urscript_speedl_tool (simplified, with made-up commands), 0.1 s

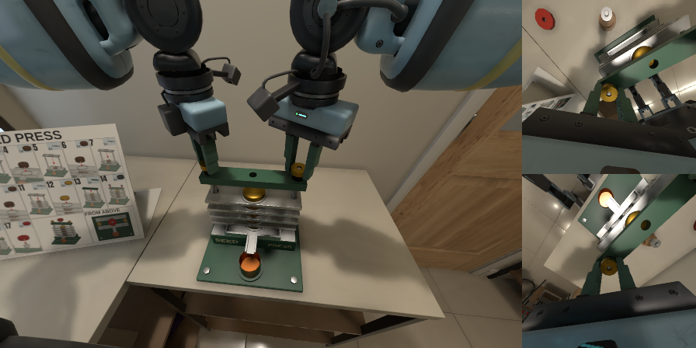R 69 202 240, 0 100 0, -77 0 64, 27. L -100 203 257, 0 100 0, 65 0 -76, 27. Base. Head 5 42. Camera 451, 0 67 74, 100 0 0

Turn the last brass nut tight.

right: speedl(in_tool([0.000, 0.000, 0.000, 0.00, 0.00, 1.97]), a=5)
right: rq_move(211)
left: speedl(in_tool([-0.001, 0.000, 0.000, 0.01, 0.05, 1.97]), a=5)
left: rq_move(211)
set_base([0.000, 0.000, 0.00])
set_head([0.00, 0.00])
